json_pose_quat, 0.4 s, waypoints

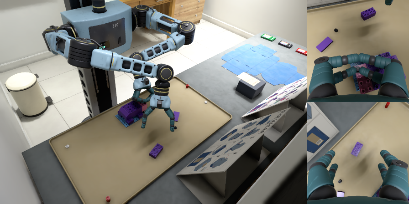R 597 -77 135, 35 -36 -87, -72 -69 0, 103, tips 19 -60 131, 19 59 131, -19 60 131, -19 -60 131. L 435 -6 87, 61 -16 -78, -26 -97 0, 0, tips 19 7 105, 19 -4 104, -19 -11 109, -19 11 110. Base. Camera 987 -468 805, -53 48 -70, 64 77 4
{"right": {"position": [0.597, -0.077, 0.135], "rotation": [0.099, 0.888, -0.380, 0.239], "gripper": 0.103, "thumb": [0.019, -0.060, 0.131], "index": [0.019, 0.059, 0.131], "middle": [-0.019, 0.060, 0.131], "ring": [-0.019, -0.060, 0.131]}, "left": {"position": [0.435, -0.006, 0.087], "rotation": [0.043, 0.935, -0.123, 0.330], "gripper": 0.000, "thumb": [0.019, 0.007, 0.105], "index": [0.019, -0.004, 0.104], "middle": [-0.019, -0.011, 0.109], "ring": [-0.019, 0.011, 0.110]}, "base": [0.000, 0.000, 0.000]}

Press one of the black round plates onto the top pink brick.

{"right": {"index": [0.019, 0.060, 0.131], "middle": [-0.019, 0.059, 0.131], "ring": [-0.019, -0.059, 0.131]}, "left": {"position": [0.435, -0.006, 0.080], "thumb": [0.019, 0.007, 0.106], "index": [0.019, -0.005, 0.104], "middle": [-0.019, -0.002, 0.103], "ring": [-0.019, 0.002, 0.103]}}
